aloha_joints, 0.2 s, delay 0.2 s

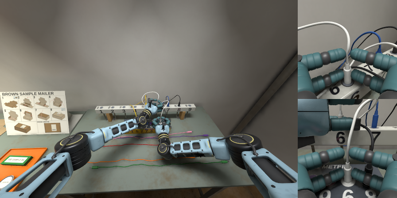R joints 66 27 -112 92 -34 -78 -149, 609 -97 892, 100 0 2, 0 -100 1, 5, tips 19 -11 108, 19 10 108, -19 13 108, -19 -12 108. L joints 64 8 -88 58 -63 -22 -138, 703 -90 961, 82 -57 1, -57 -82 -3, 5, tips 19 11 108, 19 -10 107, -19 -12 108, -19 13 108. Torso joints 677. Base. Camera 140 -3 1393, 81 -3 -59, -3 -100 0
[1.122, 0.144, -1.532, 1.004, -1.094, -0.391, -2.408, 0.04, 0.019, 0.011, 0.108, 0.019, -0.010, 0.107, -0.019, -0.012, 0.108, -0.019, 0.013, 0.108, 1.148, 0.478, -1.949, 1.598, -0.601, -1.368, -2.609, 0.04, 0.019, -0.011, 0.108, 0.019, 0.010, 0.108, -0.019, 0.013, 0.108, -0.019, -0.012, 0.108, 0.677, 0.000, 0.000, 0.000]

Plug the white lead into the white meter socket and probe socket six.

[1.179, 0.248, -1.533, 1.137, -1.057, -0.283, -2.414, 0.15, 0.019, 0.016, 0.109, 0.019, -0.017, 0.109, -0.019, -0.018, 0.110, -0.019, 0.017, 0.109, 1.189, 0.596, -2.010, 1.767, -0.680, -1.307, -2.596, 0.14, 0.019, -0.016, 0.110, 0.019, 0.016, 0.110, -0.019, 0.017, 0.109, -0.019, -0.016, 0.109, 0.678, 0.000, 0.000, 0.000]
